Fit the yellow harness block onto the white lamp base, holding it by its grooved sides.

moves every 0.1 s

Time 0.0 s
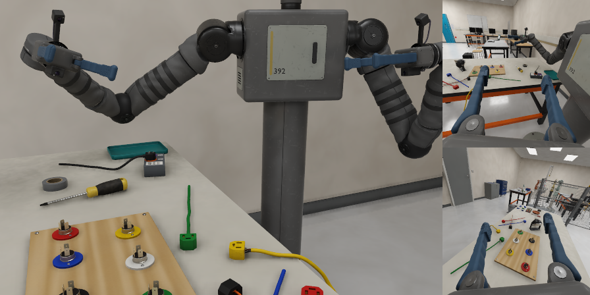C515 R429511462568507427432467434124e417553571 L584514507402507480481511598124e652581563

R500500500500500500460
R503504494503502500460
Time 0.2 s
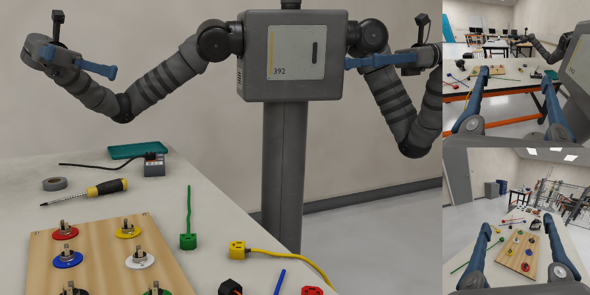C515 R429511462568507427432467434124e417553571 L584514507402507480481511598124e652581563

R507509485507505501460
R513518474512509501500
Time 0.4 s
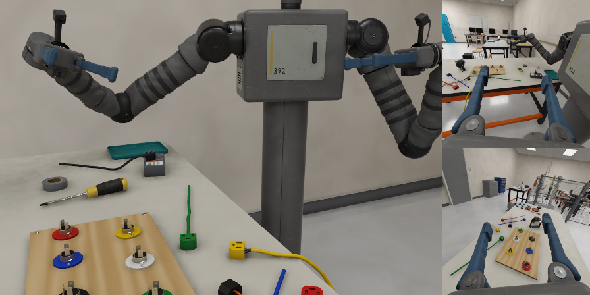C515 R431513459565511425430470435108e417553570 L584514507402507480481511598124e652581563

R518526464517514501460
R522532457521518501460
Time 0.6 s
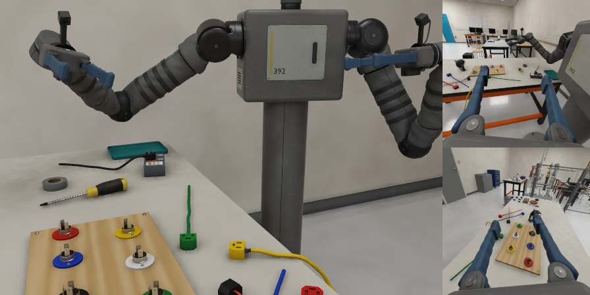C515 R434518452558520421425476438074e416552570 L584514507402507480481511598124e652581563

R526535454523521501473
R527536456523523500500e485474483
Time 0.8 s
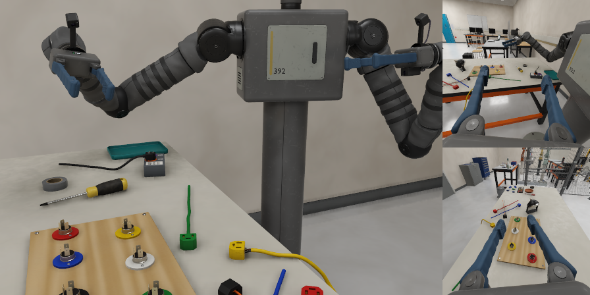C515 R439524443548533419418485445052e414548568 L584514507402507480481511598124e652581563

R528536458523524500500e483468476
R528534463521525499500
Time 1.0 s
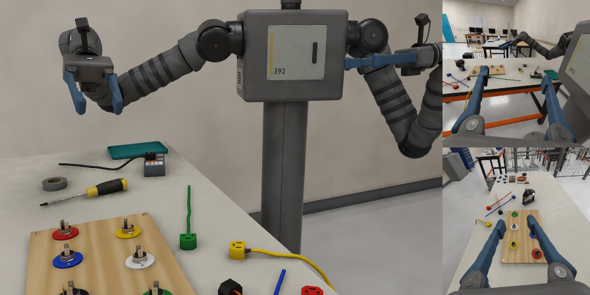C515 R444531436536544418411492456052e411543564 L584514507402507480481511598124e652581563

R528532467520525499500
R526528473517523498500e483442462
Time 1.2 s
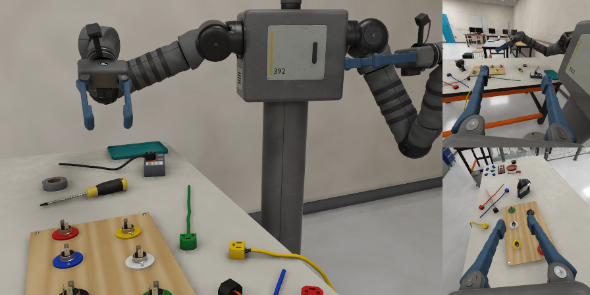C515 R450537430524554419405497469052e408535558 L584514507402507480481511598124e652581563

R520522480513519498500e488445466
R514517486509515499500e494456471
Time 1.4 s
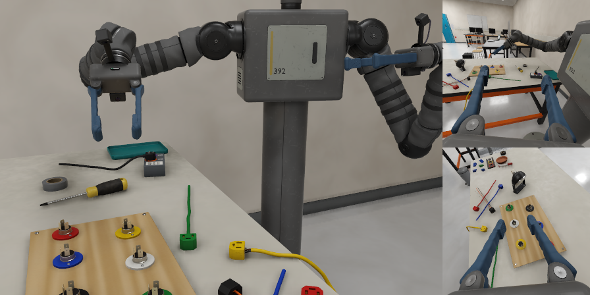C515 R453541427516560422402500480052e406524551 L584514507402507480481511598124e652581563

R510514490508513499500e502481472
R510513490507512499500e509505469
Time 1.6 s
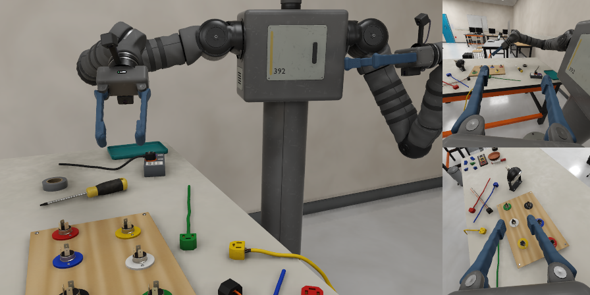C515 R455543425510563423401501488052e406519546 L584514507402507480481511598124e652581563

R515517488509515498500
R523522484511520497500
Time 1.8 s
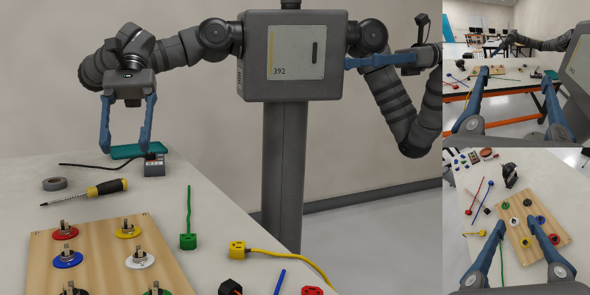C515 R457546423504568426400503497052e408523540 L584514507402507480481511598124e652581563

R530522483512523497500e532515437
R531519485511522497500e525487443
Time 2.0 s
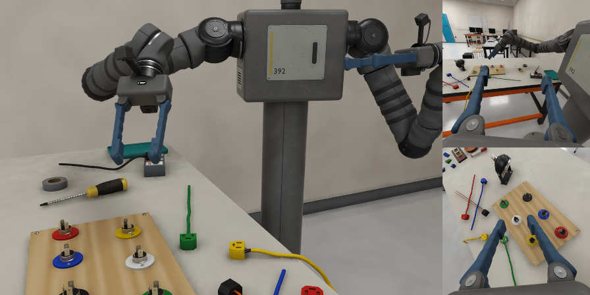C515 R463551420496573432401505512052e415528529 L584514507402507480481511598124e652581563

R525515489509520498500e517466453
R521515492508519498500e517462459
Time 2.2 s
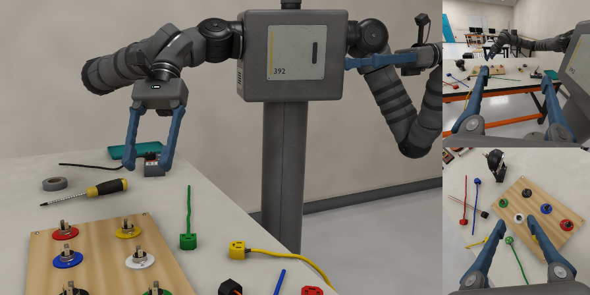C515 R468553418488577437403506525052e418523520 L584514507402507480481511598124e652581563

R525518492508522498500e525462454
R532521491509526497500e538466447
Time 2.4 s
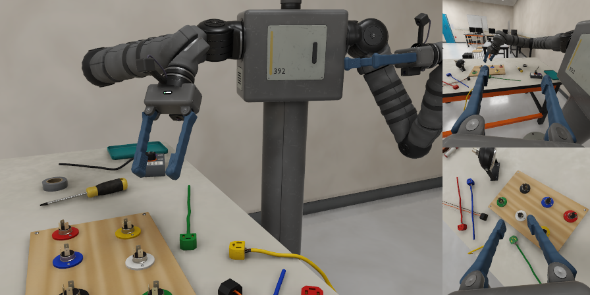C515 R472557417481580443408506538052e422516512 L584514507402507480481511598124e652581563

R537522491509530497500e549472443
R539521492509532497500e557478445
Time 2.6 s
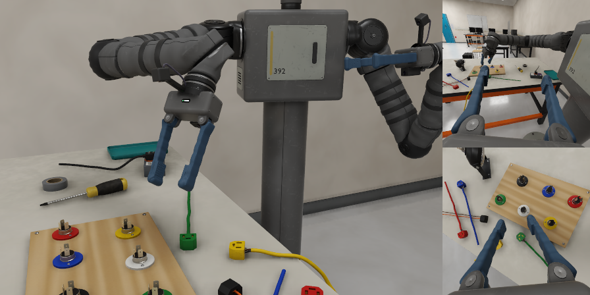C515 R479561415473583452417505555052e430511502 L584514507402507480481511598124e652581563

R541520494508532497500e562481450
R543520496507532497500e565483456
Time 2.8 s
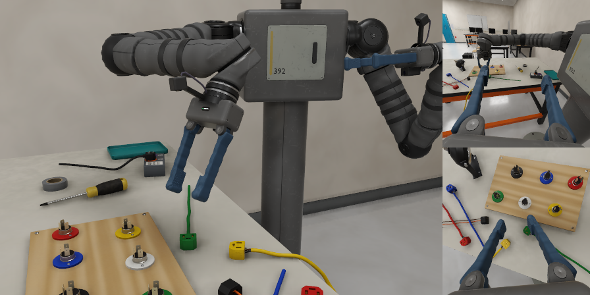C515 R486564414466586462430503571052e441507493 L584514507402507480481511598124e652581563

R544519497505533498500e568485462
R545519498504533498500e571488467
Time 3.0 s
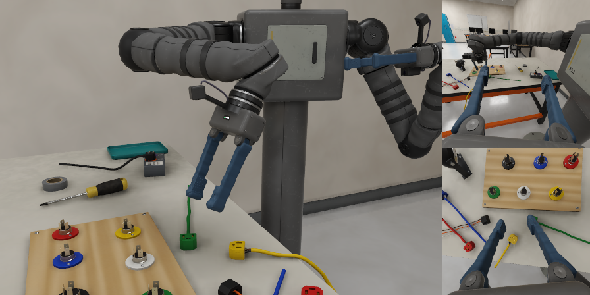C515 R494568413460588473446501584052e453505486 L584514507402507480481511598124e652581563

R547518499503533499500e573491473
R547517501502532499500e574495479
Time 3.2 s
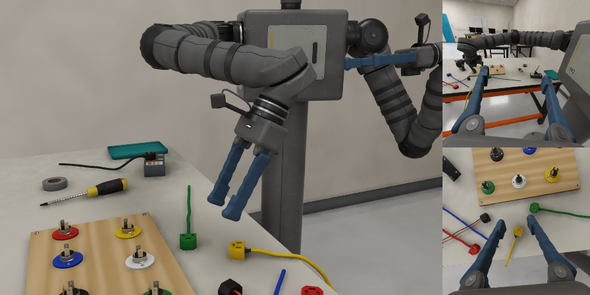C515 R503571413456588484465500593052e467503481 L584514507402507480481511598124e652581563

R545516502501530500500e571497485
R540514502500527500500e566499491
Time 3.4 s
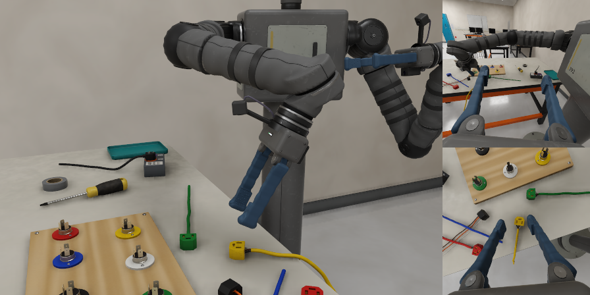C515 R511574414454588493483499598052e480502478 L584514507402507480481511598124e652581563

R534512502499522500500e556501496
R527510502499518500500e545505499
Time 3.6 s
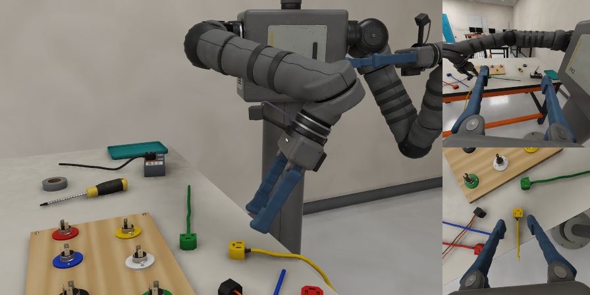C515 R517576414453588499496499600052e491502477 L584514507402507480481511598124e652581563

R519508502499513500500
R513506502500508500500
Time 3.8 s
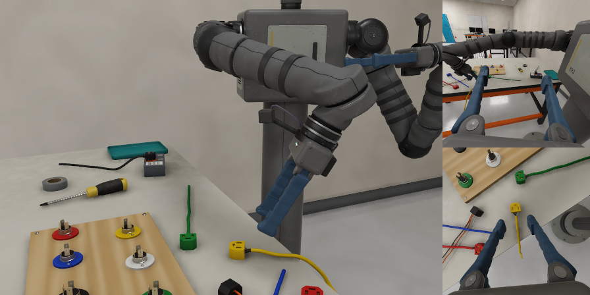C515 R520578415453588502505500600052e498504477 L584514507402507480481511598124e652581563

R507503501500504500500
hold
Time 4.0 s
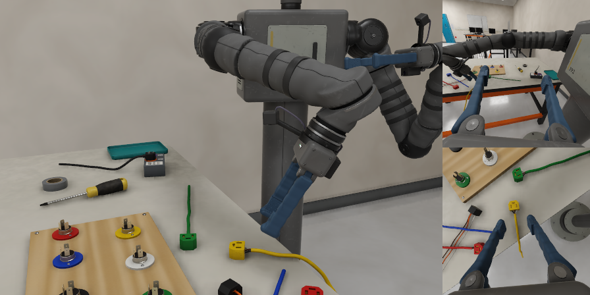C515 R521578415453588504507500600052e501505477 L584514507402507480481511598124e652581563

hold
hold
hold
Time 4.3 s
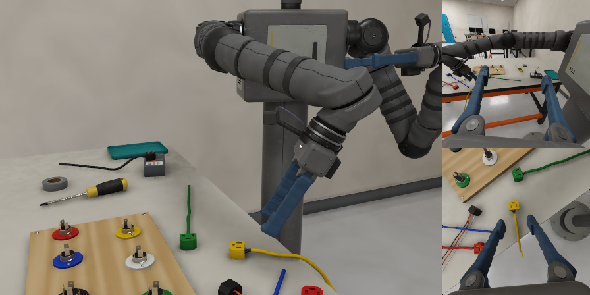C515 R521578415453588504507500600052e501505477 L584514507402507480481511598124e652581563

R492502500499500499500
R484504500499501499500
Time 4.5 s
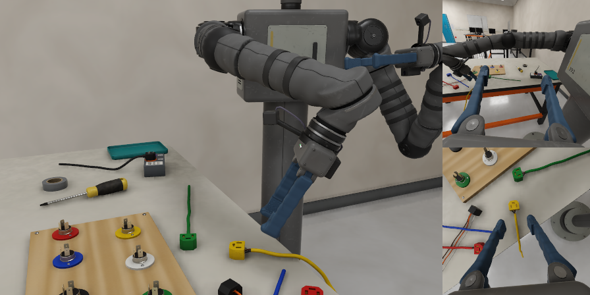C515 R521578415453588503507500600052e500505477 L584514507402507480481511598124e652581563

R474508499
R471512500500502498500
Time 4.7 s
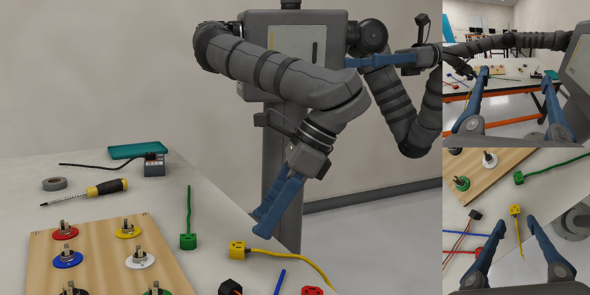C515 R516579415454589503508501600052e496505477 L584514507402507480481511598124e652581563

R472518500
R475523500500502498500
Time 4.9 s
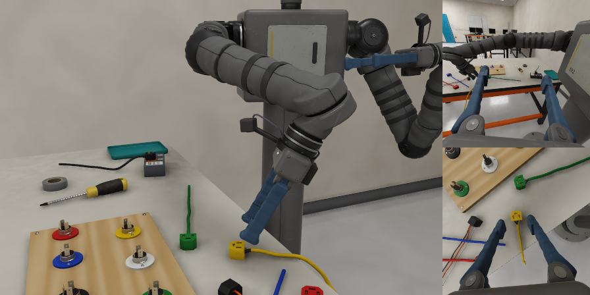C515 R511582415455589504509500600052e491506477 L584514507402507480481511598124e652581563

R484524500
R490522500
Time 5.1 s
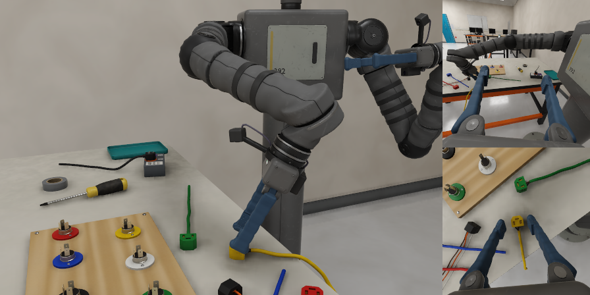C515 R508587415456590504510500600052e488509477 L584514507402507480481511598124e652581563

R496517501
R498512500
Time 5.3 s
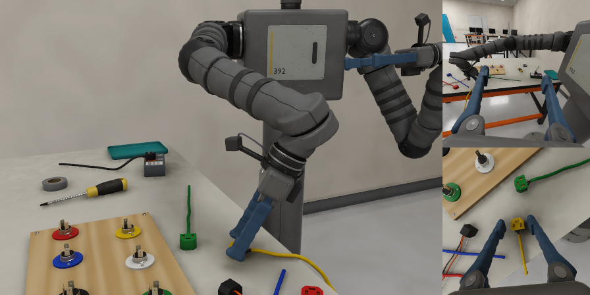C515 R507590415456590504510500600052e488511477 L584514507402507480481511598124e652581563

R499507500
hold
